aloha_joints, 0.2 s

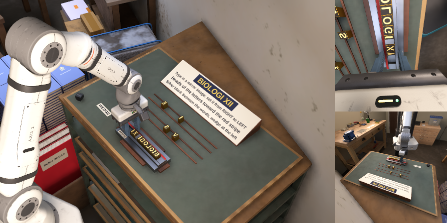R joints 13 22 123 0 35 -78, 478 -93 59, 0 0 -100, -91 41 0, 32. Torso joints 485. Camera -234 -567 1092, 60 29 -75, 44 -90 0
[0.220, 0.379, 2.147, 0.002, 0.615, -1.369, 0.29, 0.485]

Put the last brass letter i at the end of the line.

[0.237, 0.370, 2.086, 0.002, 0.685, -1.386, 0.29, 0.485]
